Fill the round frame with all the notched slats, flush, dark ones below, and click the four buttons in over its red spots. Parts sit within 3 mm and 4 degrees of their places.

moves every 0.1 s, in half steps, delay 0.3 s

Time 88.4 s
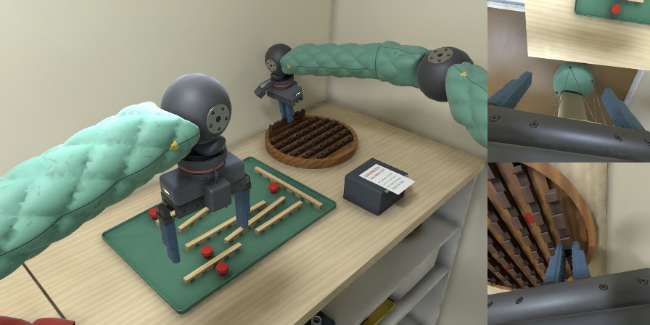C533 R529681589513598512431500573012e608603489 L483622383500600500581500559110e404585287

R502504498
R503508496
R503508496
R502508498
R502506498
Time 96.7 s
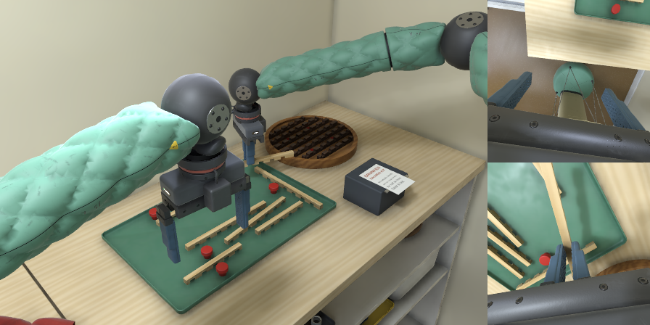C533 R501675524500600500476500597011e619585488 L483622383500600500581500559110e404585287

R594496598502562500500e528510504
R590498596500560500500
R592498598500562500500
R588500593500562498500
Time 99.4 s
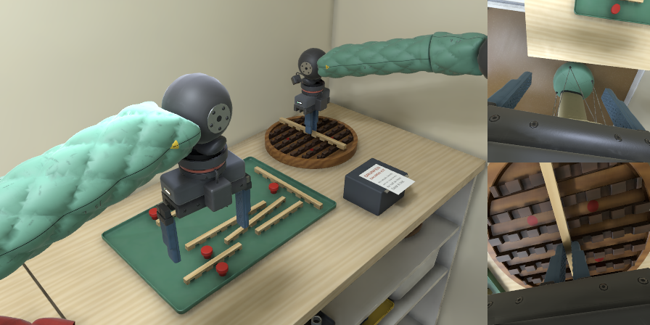C533 R545683571500600500573500568011e639596491 L483622383500600500581500559110e404585287

R501504496
hold
hold
R500500498500500500510
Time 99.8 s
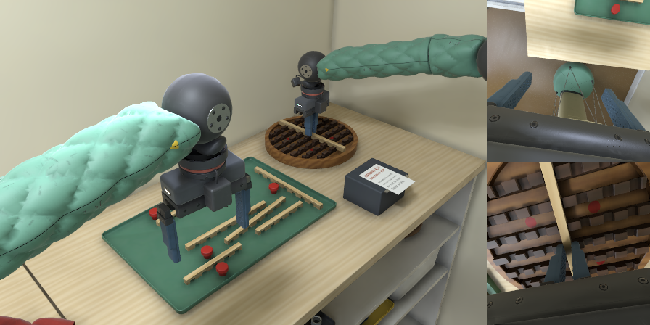C533 R545685571500600500573500568011e639596491 L483622383500600500581500559110e404585287

R500500498500500500508
hold
hold
R501488496
R501474496
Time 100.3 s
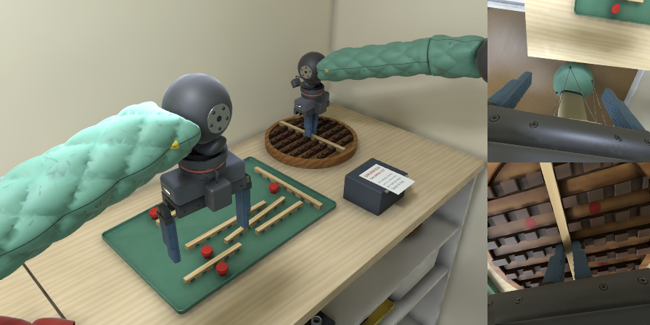C533 R545685571500600500573500568019e639597491 L483622383500600500581500559110e404585287

R495464479
R485462445
R472468410502500500504e505472495
R464478383500502500500e507472493
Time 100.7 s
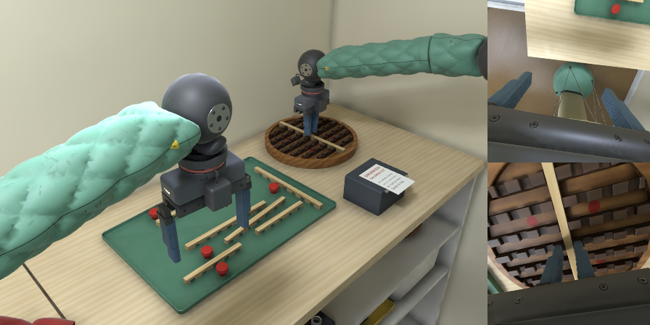C533 R545682570500600500573500568019e640595491 L483622383500600500581500559110e404585287

R460488372e503478494
R457496367500502500500e494484497
R457500365500502500500e488486498
R457498365e482484497
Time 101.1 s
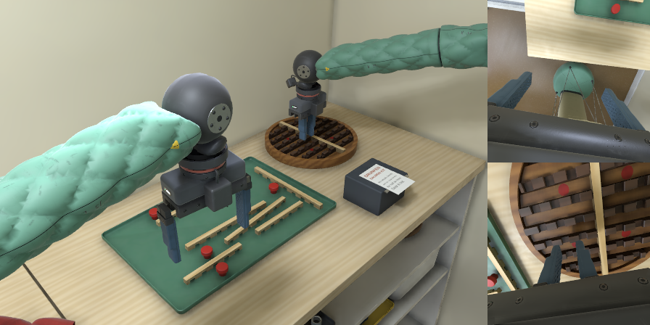C533 R539677552500600500573500568023e644589489 L483622383500600500581500559110e404585287

R461498378498502500500e476488498
R465500393e472490499
R476506423498502502500e473498502
R487510453e477508504
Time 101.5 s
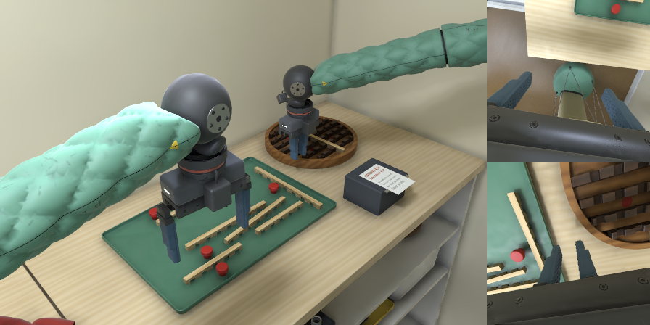C533 R529678523500600501574499567023e645583487 L483622383500600500581500559110e404585287

R497512479
hold
R502500498500500500500
hold
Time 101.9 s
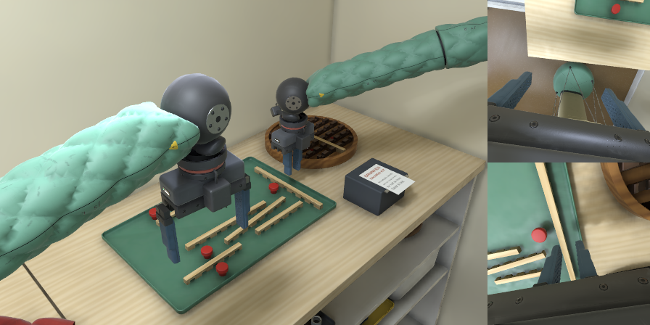C533 R526679512500600500575500566023e644581487 L483622383500600500581500559110e404585287

R500496498
R498500498
R494508497
R491518494
R487528494
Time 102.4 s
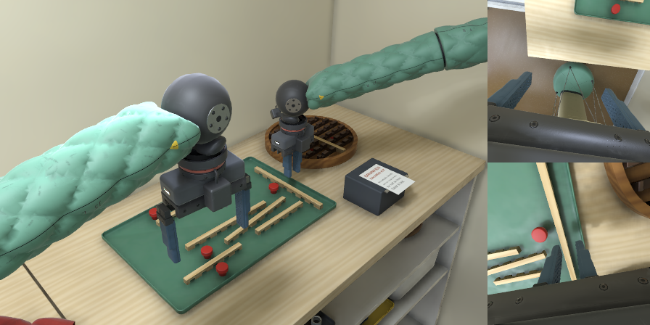C533 R526680512500600500575500566023e643582487 L483622383500600500581500559110e404585287

R489532494
R495530495
R500522498
R502512498
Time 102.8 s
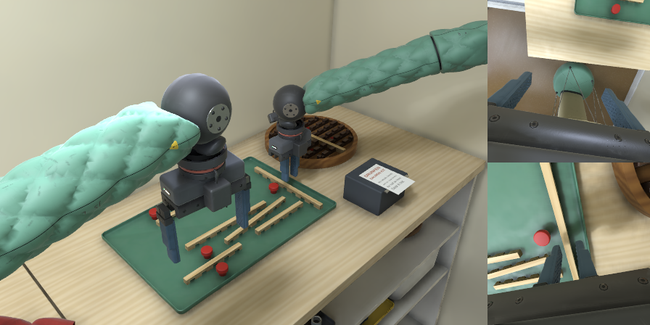C533 R523684511500600500575500566023e641584488 L483622383500600500581500559110e404585287

R502506498
hold
hold
R502496500500500500477
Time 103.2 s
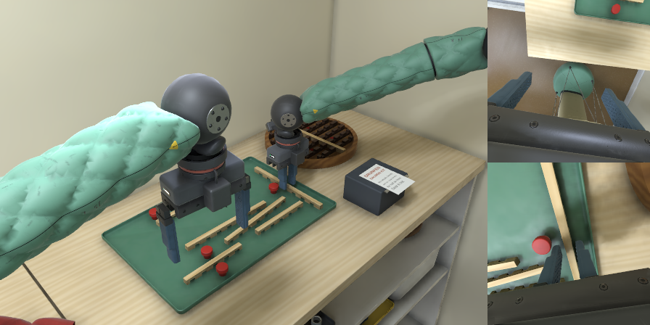C533 R523689511500600500575500566023e639586489 L483622383500600500581500559110e404585287

hold
hold
hold
hold
hold
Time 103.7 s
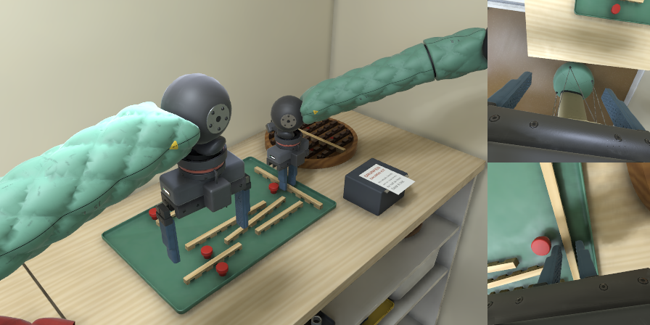C533 R523690511500600500575500566013e639587489 L483622383500600500581500559110e404585287

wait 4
R502498498
hold
hold
R502486498
R504470501
R505444505e497482495
R510428516e501476494
R523430548e507484495
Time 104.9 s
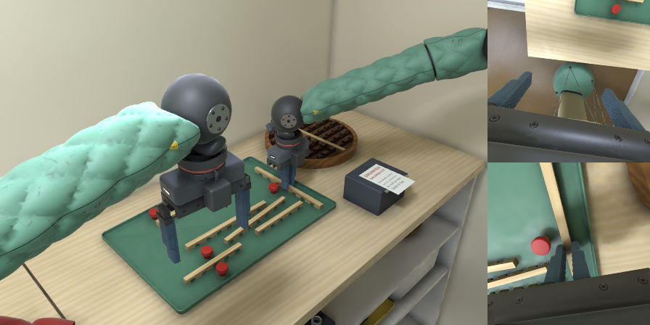C533 R523689511500600500575500566011e640586489 L483622383500600500581500559110e404585287

R539452585
R550478607500498500500
R553492614
R554498616
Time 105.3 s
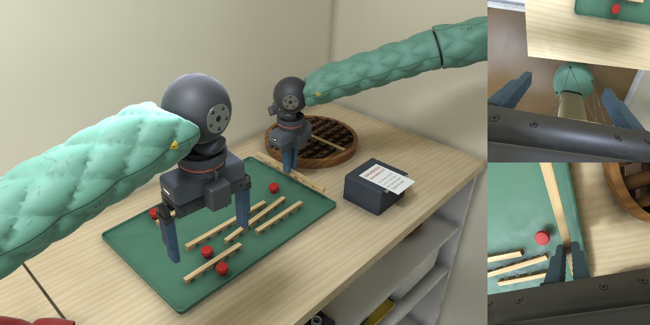C533 R525677515500600500575500566011e643581487 L483622383500600500581500559110e404585287

R554494616e489526508
R553494614502498500500e480524509
R551496612e472526510
R551500610502498498500
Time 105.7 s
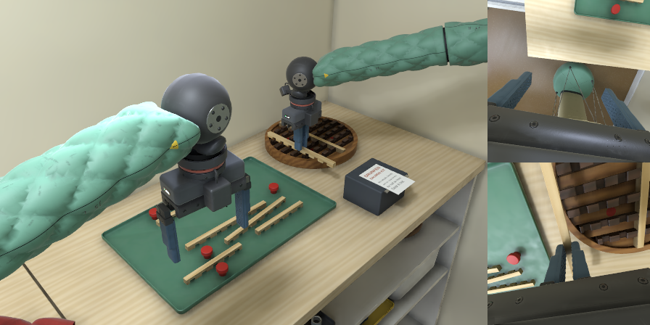C533 R536675542500600500574500567011e648586488 L483622383500600500581500559110e404585287

R550502607
R537512585500498500500 L500498498
R527522561
R515526531
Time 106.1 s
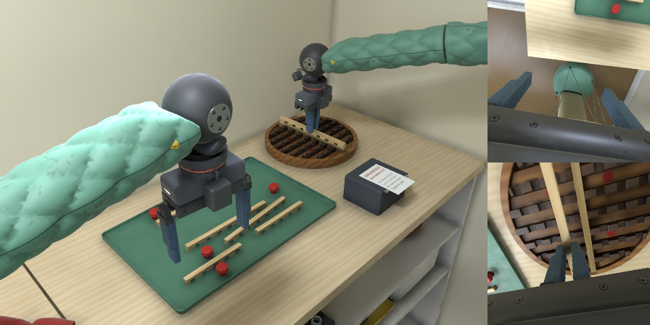C533 R547675565500600500573500568011e645591489 L483622383500600500581500559110e404585287

R505522509
R500510498
hold
hold
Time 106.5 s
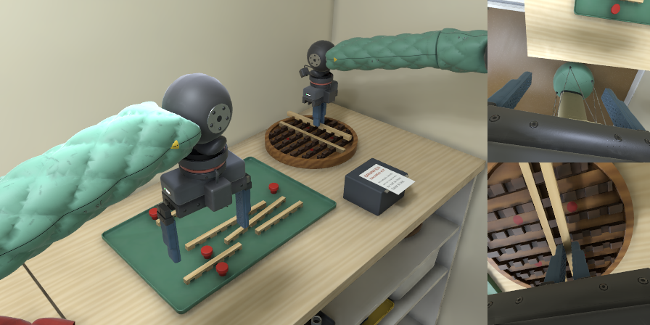C533 R552679576500600499573501568011e643595490 L483622383500600500581500559110e404585287

hold
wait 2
R499496496
hold
hold
